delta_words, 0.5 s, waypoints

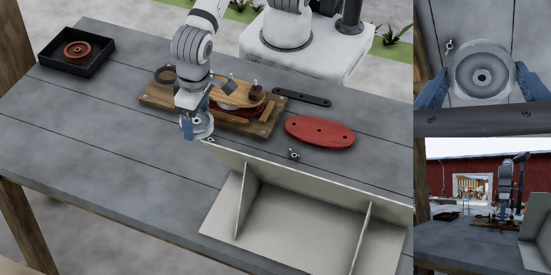R -59 977 952, -1 100 0, -39 -1 -92, 79. Base. Camera 1932, -3 73 68, 100 4 0

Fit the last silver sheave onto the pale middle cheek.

R right 70 up 23 away 152 tipaway 0 close 12 B500500500
